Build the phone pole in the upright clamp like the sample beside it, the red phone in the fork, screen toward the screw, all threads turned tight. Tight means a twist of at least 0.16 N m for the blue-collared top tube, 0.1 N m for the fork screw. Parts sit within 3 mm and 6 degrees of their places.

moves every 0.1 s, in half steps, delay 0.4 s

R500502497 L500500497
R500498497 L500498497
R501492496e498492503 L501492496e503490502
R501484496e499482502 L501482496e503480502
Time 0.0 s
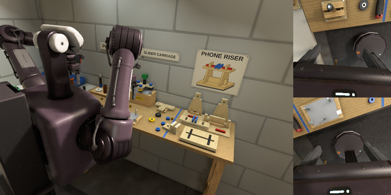C525 R476601467500600500577500436110e484518382 L384606518500600500577500436110e349530450

R501474496e498474503 L501474496e505470503
R501466496e498466503 L500468497e505464503
R500460497e498462503 L500460497e505458503
R500454497e496460502 L500452497e509454501
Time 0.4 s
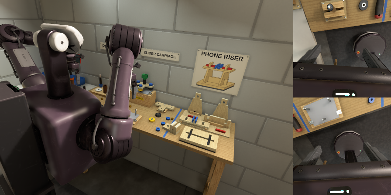C525 R476599467500600500577500436110e484516382 L384604518500600499577500436110e349528450

R500452497e496460502 L502450497e509454501
R502458497e498460503 L502456497e506456502
R502458497e498460503 L500458497e506456502
R500460497e498460503 L500460497e506456502
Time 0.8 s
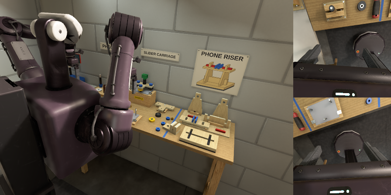C525 R476592467500600500577500436110e484510382 L384596518500600499577499436110e350522450

R500460497e498460503 L501460496e505458503
R500462497e498460503 L501462496e503458502
R501462496e498460503 L501462496e503458502
R501460496e498460503 L500458497e505456503
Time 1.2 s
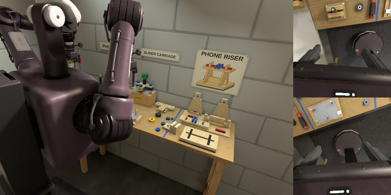C525 R476581467500600500577500437110e484501382 L384586518500600500577500436110e350512450

R501460496e498460503 L500460497e505458503
R500460497e498462503 L501460496e506456502
R500462497e498462503 L501460496e505458503
R501464496e498462506 L501462496e504460505
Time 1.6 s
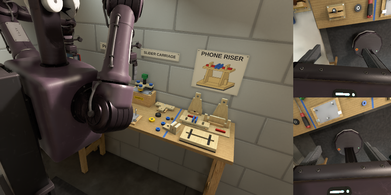C525 R476571467500600500577500436110e484489382 L384575518500600499577500436110e350501450

R501462496e498462503 L500462497e505458503
R500462497e498462503 L500462497e505458503
R502462497e498462503 L501462496e505458503
R501462496e498462503 L501460496e505458503
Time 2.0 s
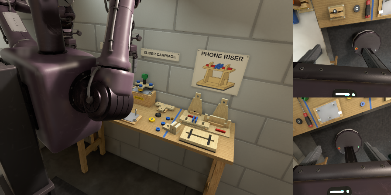C525 R476563467500600500577500436110e484483382 L384567518500600499577500436110e350494450

R501460496e498462503 L501460496e505458503
R500458497e498462503 L501460496e506456502
R500462497e498462506 L501462496e505458503
R501462496e498462506 L500460497e505458503
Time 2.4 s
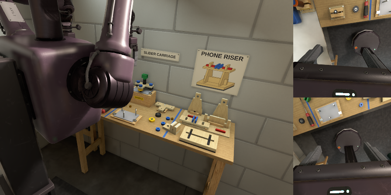C525 R476554467500600500577500436110e484474382 L384559518500600499577500436110e350485450

R501462496e498462503 L500460497e505458503
R501462496e498462503 L501460496e505458503
R501464496e497462505 L501464496e505458503
R501468496e498462506 L501468496e502460504
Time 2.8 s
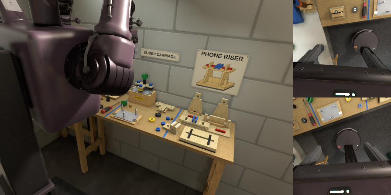C525 R476544467500600500577500437110e484463382 L384549518500600499577500436110e350474450

R501476496e500468507 L501476496e501466506
R500486497e500482507 L500486497e501480506
L500494497e504492505
Le506496502
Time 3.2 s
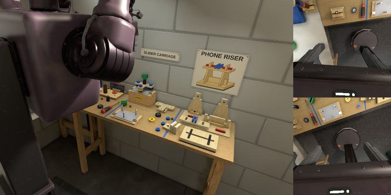C525 R476536467500600500577500436110e484454382 L384540518500600499577500436110e350465450

hold
hold
hold
L498502496
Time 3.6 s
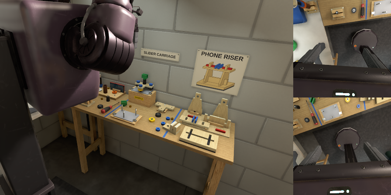C525 R476534467500600500577500437110e484451382 L384538518500600499577500436110e349463451

R501500496 L495506497500498497500
L491510499500496493500
L486516502501496491500
L482524502501494488500
L482532502499492484500
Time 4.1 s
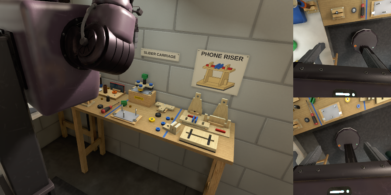C525 R476534467500600500577500437110e484451382 L383539518501600499578499437110e349463450

L483540503498492482500
L489550502498494479500
L497560500496494478500e460560511
L509570501496494475500e461570517
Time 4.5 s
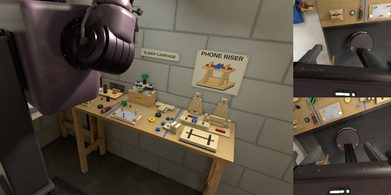C525 R476534467500600500577500437110e484451382 L380544519510599499580491441110e342469450

L522578501496496475500e466576520
L537582499496500475500e474580526
L557584496493502475500e484584533
L572584492490502476500e494590540
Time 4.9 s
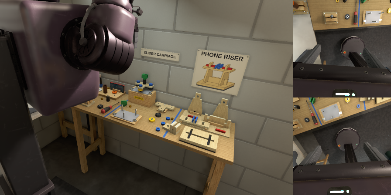C525 R476534467500600500577500437110e484451382 L379557521528596497580475445110e333482452

L584584485487500481500e505590545
L591582481483498486500e520584551
L598578476480498493500e536574557
L601570471480500501500e546570559
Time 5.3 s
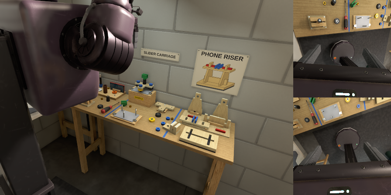C525 R476534467500600500577500437110e484451382 L388573521544590492574459446110e329496456

L603560467484504506500e555562561
L603550467489508509500e567544561
L598538471494510513500e576522563
L587530473496510517500e581508559
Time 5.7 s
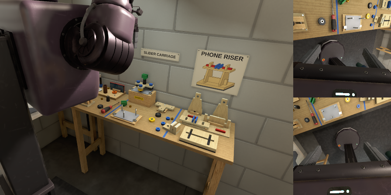C525 R476534467500600500577500437110e484451382 L409591517551584480570446454110e333514467

L577520481502510518500e581498552
L567514488509510521500e582486547
L556508497513510524500e582474536
L543500505516510523500e578466528
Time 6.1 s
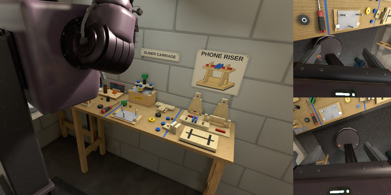C525 R476534467500600500577500436110e484451382 L434602510540586469572449453110e351524483

L532494513518508523500e572462526
L525488520519506521500e566462517
L520484524521504519500e558458511
L513482524520502517500e550458506
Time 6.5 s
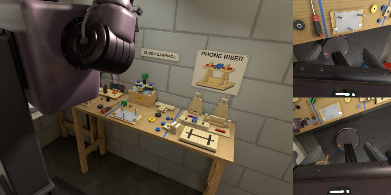C525 R476534467500600500577500436110e484451382 L446604509523594474576467444110e369519491

L510480524520502514500e542462503
L507482522516502511500e536470501
L502486518513500509500e532480500
L501490513510500507500e523484499
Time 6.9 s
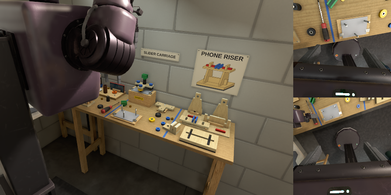C525 R476534467500600500577500437110e484451382 L451600515508599489577487438110e381510493

L501494506505500503500e516486499
Le510494500
hold
hold
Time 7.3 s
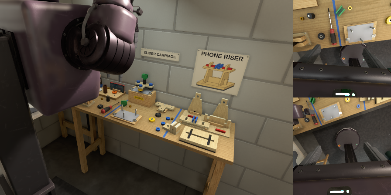C525 R476534467500600500577500437110e484451382 L452597520500600499577499436110e386505493

hold
hold
hold
L500500493
hold
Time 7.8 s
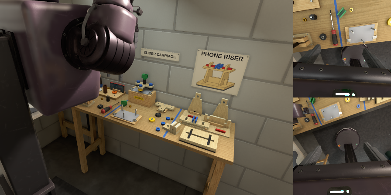C525 R476534467500600500577500437110e484451382 L452597520500600500577500437110e387504493

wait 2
R515518481500510500500 L501526496
R532536464500522500500 L501554496502498501460
R548550453502530501500 L501580496502496501460
R555558446502536501494 L501594498500496500460
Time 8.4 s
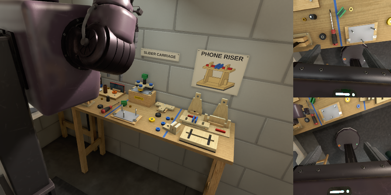C525 R476534467500600500577500437110e484451382 L452597520500600500577500437110e387504493

R557562443500538500500e562508488 L500600497500496500500
R556562444500538500480e575518491 L500594497501496498460
R555562443500536500500e582528491 L498578499503498500468
R555560443498536499480e577530488 L500556497
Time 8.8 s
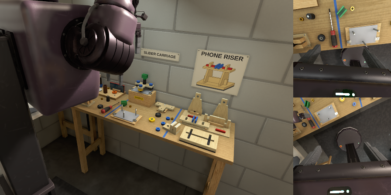C525 R484542459500600500565501424110e493450378 L452610520499600500578500438103e390512494

R555560443500538497500e574534486 L500528497
R555562443501538498486e579542482 L500508497501498498500
R555560443500536500500e584554478
R555560443500536500487e586566475 L501498496500500500500
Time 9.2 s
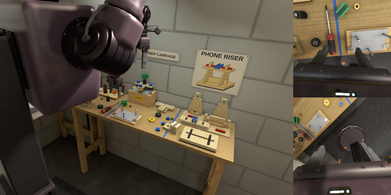C525 R494554449499600500543501410090e507454375 L452628520499600500580500440069e394519494

R556562444500538500500e583576468 L500500497
R557562443500538500500e574578461
R556562444500536500500e561576458
R553560445500536497500e548568456
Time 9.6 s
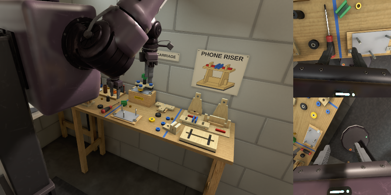C525 R506567437500600500516500401062e525463370 L452631520500600500580500440050e394521494

R553560445500538497500e541568453
R553560445500538500500e532562447
R555562446500536500500e523552446
R555562446500536500500e519558445
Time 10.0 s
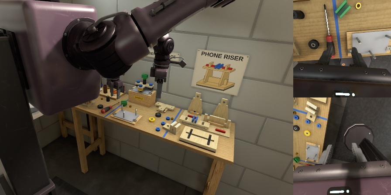C525 R519581425499600500487500401050e542480360 L452631520500600500580500440050e394521494

R553560445500538500500e514556442
R552558446501536498500e507556449
R543550457501530498500e503544458
R531536466500522500500e500530473
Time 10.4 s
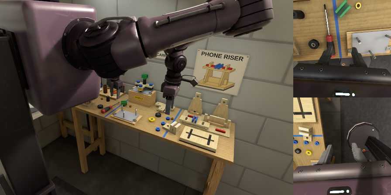C525 R531594413500600500460500408050e549494348 L452631520500600500580500440050e394521494

R515518481498512499500e501516488
R503506495e502504501
L498502499
hold
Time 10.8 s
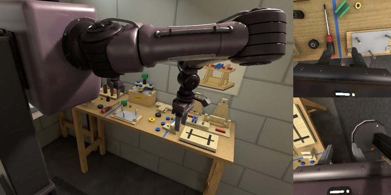C525 R542607402500600500437500422050e551507335 L452631519500600500580500440050e394521494

hold
hold
R497502498 L497500500
R497502498
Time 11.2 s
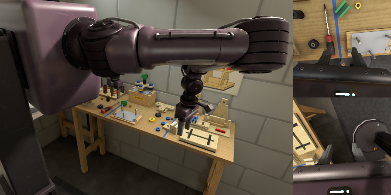C525 R545609400500600500433500426050e551509333 L452631520500600500580500440050e395521494

hold
hold
B502502501
B507509502
L497502500 B515519505
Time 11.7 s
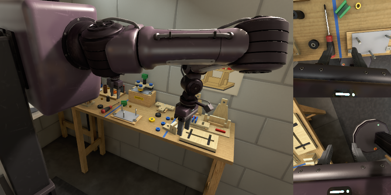C525 R544609399500600500433500426050e551509333 L452631520500600500580500440050e395521494

R495500507500500500500 B522529507
B528537510
B533544511
B537548513
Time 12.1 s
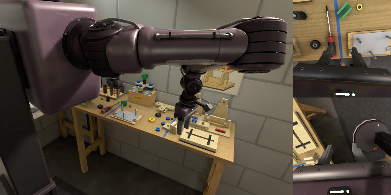C525 R544609402500600500433500426050e550509335 L451630522500600501580501440050e394521496

B538549513
B537549512
B535547511
B532542511
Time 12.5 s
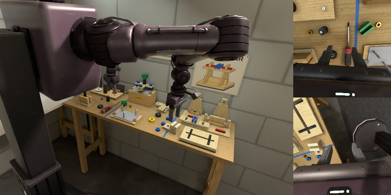C525 R536609433500600500436500423050e545509366 L439631549500600500582500443050e383521520

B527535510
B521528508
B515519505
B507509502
